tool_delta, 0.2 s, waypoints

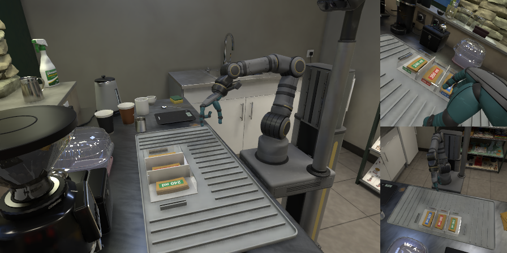R 68 349 828, 9 94 -33, -97 0 -26, 40, tips 13 4 104, 13 75 105, 5 36 62. Base. Camera 509, -1 40 92, 100 3 0

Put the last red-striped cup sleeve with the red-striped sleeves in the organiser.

done
